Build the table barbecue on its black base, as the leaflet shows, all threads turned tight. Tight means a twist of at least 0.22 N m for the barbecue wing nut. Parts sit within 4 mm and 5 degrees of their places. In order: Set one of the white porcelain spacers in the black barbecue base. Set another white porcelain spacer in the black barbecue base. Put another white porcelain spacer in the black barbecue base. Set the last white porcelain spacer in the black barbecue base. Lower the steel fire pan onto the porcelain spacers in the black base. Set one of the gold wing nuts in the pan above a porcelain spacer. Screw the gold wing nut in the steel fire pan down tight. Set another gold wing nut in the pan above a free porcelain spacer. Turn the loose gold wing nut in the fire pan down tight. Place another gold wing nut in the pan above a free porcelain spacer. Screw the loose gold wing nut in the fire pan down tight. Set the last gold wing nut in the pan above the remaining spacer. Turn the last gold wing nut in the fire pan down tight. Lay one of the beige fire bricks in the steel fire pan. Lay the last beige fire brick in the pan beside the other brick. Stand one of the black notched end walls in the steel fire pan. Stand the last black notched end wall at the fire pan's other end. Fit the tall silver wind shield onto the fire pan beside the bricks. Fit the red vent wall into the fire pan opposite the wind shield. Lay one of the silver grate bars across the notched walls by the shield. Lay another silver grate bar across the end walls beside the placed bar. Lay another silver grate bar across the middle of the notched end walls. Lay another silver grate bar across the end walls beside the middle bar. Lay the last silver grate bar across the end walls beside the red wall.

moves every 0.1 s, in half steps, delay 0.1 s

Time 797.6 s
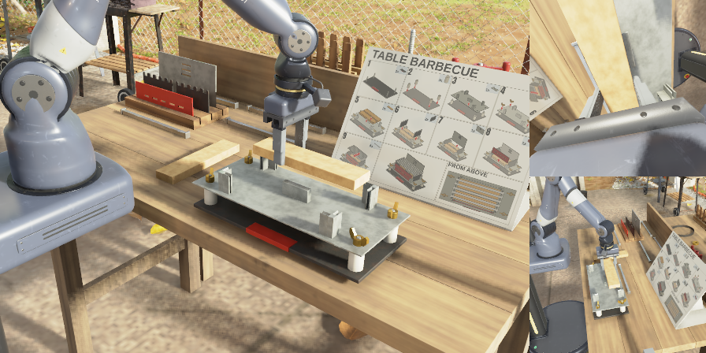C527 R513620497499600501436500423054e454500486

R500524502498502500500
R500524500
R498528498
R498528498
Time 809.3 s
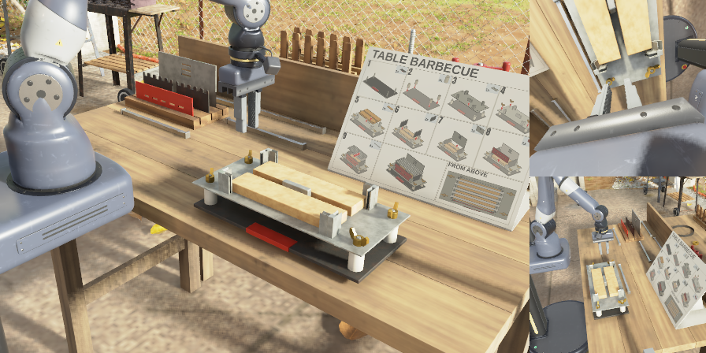C527 R491610514500600499436499423026e435492490

R461478615
R461482615
R461484615
R461486617
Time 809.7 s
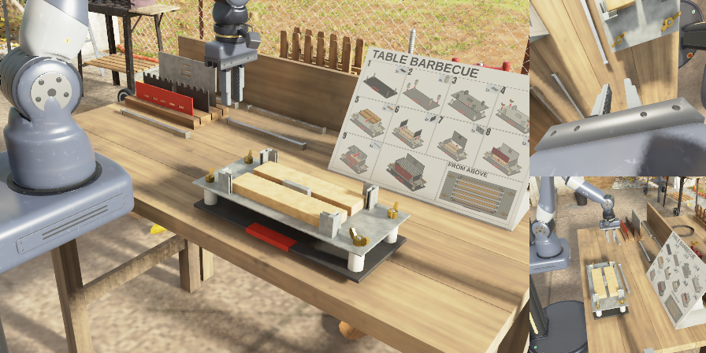C527 R482605539500600499436499423026e431492497

R461488617
R459490618
R461492615
R461494615
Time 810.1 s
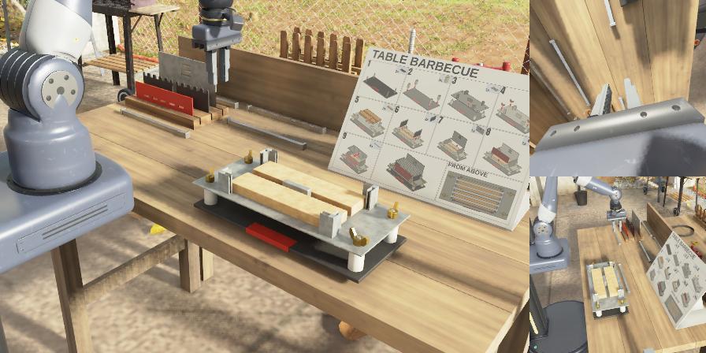C527 R472602565500600499436499423026e430495508

R461498615
R461500615500498500500
R461502615
R461504615
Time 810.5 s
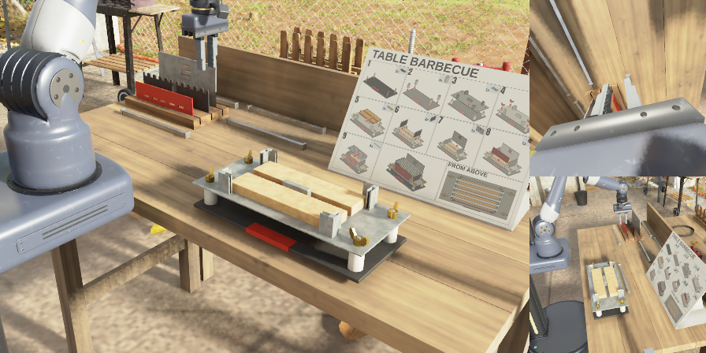C527 R464602591500600498437499422026e430501523

R462508613
R462514611
R463520607
R468526594
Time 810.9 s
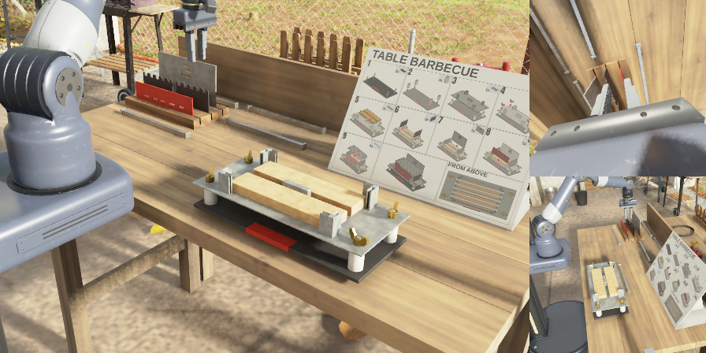C527 R455605616500600498437498422026e429514539

R473532574
R483544548
R493550523
R498548508
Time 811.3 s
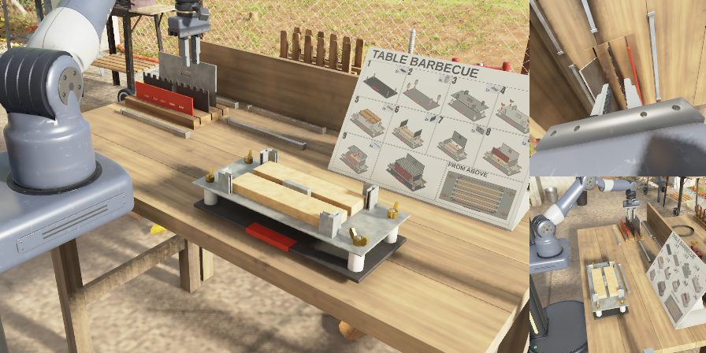C527 R449614630500600498437498422026e427528552

R500540500
R500522498
R500506498
hold
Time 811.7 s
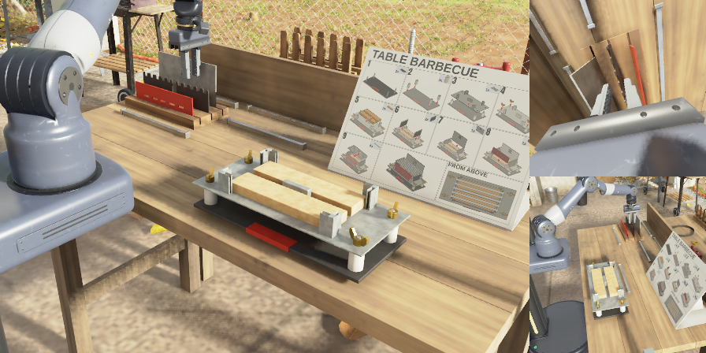C527 R449621631500600499437499422026e428532555

hold
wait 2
R501496496
R501496494
hold
